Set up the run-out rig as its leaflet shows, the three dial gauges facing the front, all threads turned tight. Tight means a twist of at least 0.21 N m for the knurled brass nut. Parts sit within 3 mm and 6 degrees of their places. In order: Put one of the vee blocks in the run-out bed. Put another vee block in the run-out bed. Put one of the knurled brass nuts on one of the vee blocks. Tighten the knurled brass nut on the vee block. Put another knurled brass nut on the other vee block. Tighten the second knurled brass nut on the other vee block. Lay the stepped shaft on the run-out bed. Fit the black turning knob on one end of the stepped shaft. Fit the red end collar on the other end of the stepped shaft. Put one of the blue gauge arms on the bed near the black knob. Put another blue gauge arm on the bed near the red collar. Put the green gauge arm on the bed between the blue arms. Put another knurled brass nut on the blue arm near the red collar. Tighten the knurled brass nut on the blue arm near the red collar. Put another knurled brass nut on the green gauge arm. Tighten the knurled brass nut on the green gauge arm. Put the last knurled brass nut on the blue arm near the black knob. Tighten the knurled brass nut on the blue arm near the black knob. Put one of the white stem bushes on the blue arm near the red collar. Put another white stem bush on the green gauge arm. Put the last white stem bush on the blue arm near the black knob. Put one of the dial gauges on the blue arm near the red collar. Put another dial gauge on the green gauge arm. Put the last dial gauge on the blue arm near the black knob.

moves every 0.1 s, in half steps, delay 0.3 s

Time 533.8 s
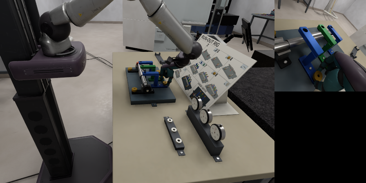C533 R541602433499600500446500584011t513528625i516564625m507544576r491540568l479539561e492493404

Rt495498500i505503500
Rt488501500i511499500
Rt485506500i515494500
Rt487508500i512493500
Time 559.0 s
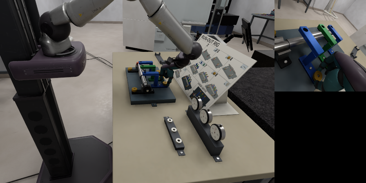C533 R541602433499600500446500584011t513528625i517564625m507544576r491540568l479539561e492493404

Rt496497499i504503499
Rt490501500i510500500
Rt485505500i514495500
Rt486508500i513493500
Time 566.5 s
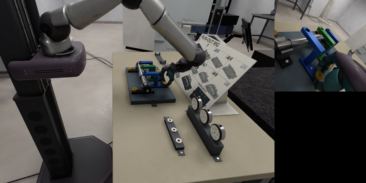C533 R541602432493599511447487583020t516530623i524564625m506565624r490540563l478540557e494499399

Rt503532486m501485494r500500497l500500498
Rt504536482i497481493m501483492r500501497l500500498
Rt505540479i497479492m500481491l500500498
Rl502497503
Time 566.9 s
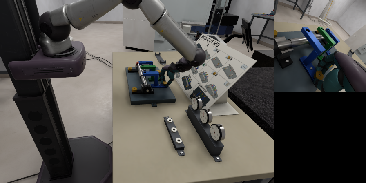C533 R541602432493599511447487583019t515531623i524564625m505564624r490540560l479541554e493499399

hold
Rl502498504
Rl502498504
Rl502498504
Rl502498503
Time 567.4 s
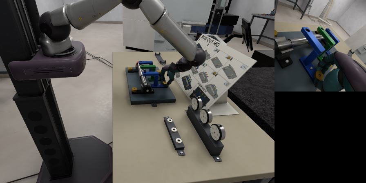C533 R541602432493599511447487584018t516531623i524564625m505564624r490541558l480538555e493499399

hold
hold
hold
hold
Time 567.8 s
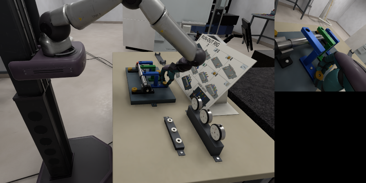C533 R541602432493599511447487583018t516531623i524564625m505564624r490541558l481535560e493499399

R499498499503514500500
R501498493503528500500
R503498489503540500500
R504498484500542500500
R503498486500544500500
R503498489499544499500
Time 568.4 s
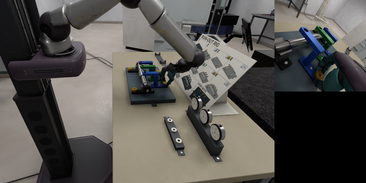C533 R541602432493599513454486588018t514532623i524564625m505565625r490541558l481535560e493498398

R501498490499544499500
R503498492497542497500e485480487
R504498490499532499500
Rl500499501
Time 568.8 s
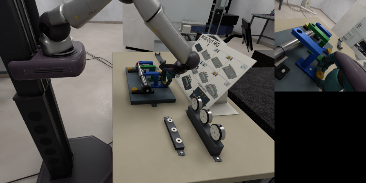C533 R541602431496599514476485596017t510535622i525565625m505569626r490541558l481535560e490495393

hold
hold
Rt512533482
R504498493497504497500
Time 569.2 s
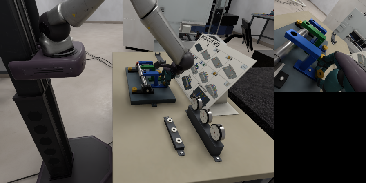C533 R541602431497599515491485598016t509537622i526566625m504569626r490541558l481534560e487491391

R503498492497516497500m501477490
R501498490497528497500
R501498490497526497500
hold
hold
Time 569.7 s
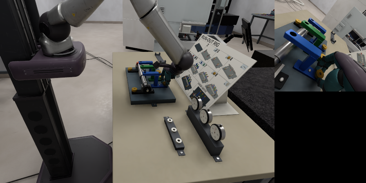C533 R541603431498599515495485599016t509537621i526566625m505569626r490541558l481534561e487491391

hold
R501498499499504499500t510525488i495483494m500481493
R500498506t504509497i498494498m500493498
R500498511t500499500i500501500m500501500
R499494513t500497500i500504500m500503500
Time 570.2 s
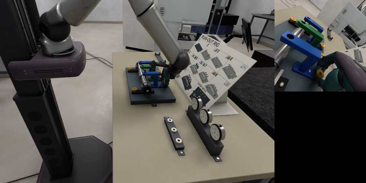C533 R541602431500599515503485599016t507537621i527565625m506570626r490541558l481534561e485489390

R499474501t501496500i500506500m500505500
R496454490t505489501i498508500m500506499r500500503l499502499
R494456486t508488502i498504500m500500499r500500504l499503500
Rt507491502i497501500r500499503l500502501
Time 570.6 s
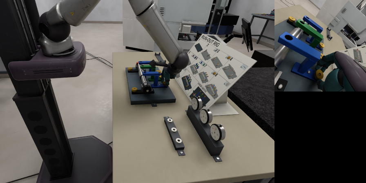C533 R541602432500599515504485599022t506533622i527568625m506572626r490541558l481534561e485488390

Rm500497500r500500502l500502500
Rt501500501r500500502l500502500
Rr500500502
R496498501t501501500r500500502l500501500
